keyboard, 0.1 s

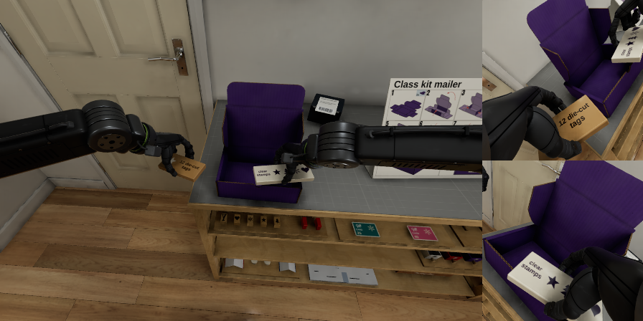R 105 412 356, -22 97 -3, -11 1 99, 50, tips 12 8 104, 20 71 105, 6 71 105, -9 36 47, -18 35 43. L -152 392 364, 16 98 -7, -42 0 -91, 51, tips 13 -8 105, 20 -72 105, 5 -72 105, -9 -36 47, -18 -35 43. Base. Head 6 46. Camera 530, 0 72 69, 100 0 0

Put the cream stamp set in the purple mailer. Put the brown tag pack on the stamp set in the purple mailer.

R> a9 f3 w12 e1 x14 L> x14
